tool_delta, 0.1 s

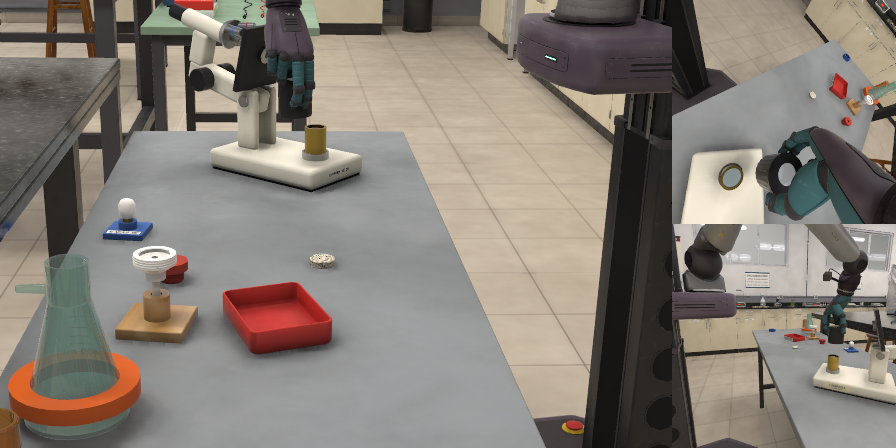R -64 361 1724, -9 95 28, 27 30 -92, 51, tips 16 13 124, 24 80 125, 6 79 125, -10 42 56, -22 41 51. Camera 529, 0 33 95, 100 -1 0

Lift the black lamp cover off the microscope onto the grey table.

R459538504499512542485t502528495i498484497m500485496r500499500l501499501
